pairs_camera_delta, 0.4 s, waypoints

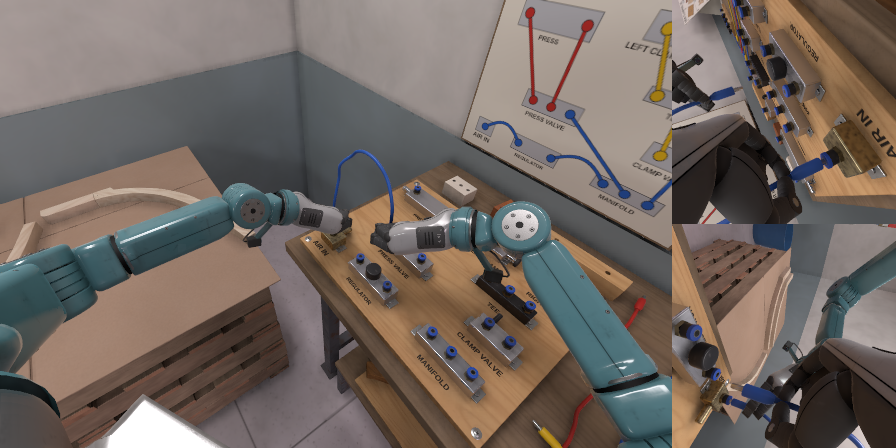R 90 8 583, -32 -20 92, -94 21 -28, 0, tips 18 37 106, 19 52 107, 6 45 63. L 3 -26 696, 33 -23 92, -91 -34 24, 0, tips 18 -39 105, 19 -52 108, 6 -45 62. Base. Head 25 46. Camera 585, 0 -70 -72

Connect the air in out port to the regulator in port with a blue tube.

R: position x=+0 y=+0 z=+1 rotation rx=-0.1 ry=+0.0 rz=+0.0 thumb thumb_x=+3 thumb_y=+23 thumb_z=-17 index index_x=+5 index_y=-21 index_z=-18 middle middle_x=+0 middle_y=+0 middle_z=+0 | L: position x=-3 y=+16 z=+13 rotation rx=-0.5 ry=-0.3 rz=+0.4 grip=+1 thumb thumb_x=+3 thumb_y=-21 thumb_z=-14 index index_x=+5 index_y=+22 index_z=-18 middle middle_x=+0 middle_y=+0 middle_z=+0 | base forward=+0 left=+0 turn_left=+0.0
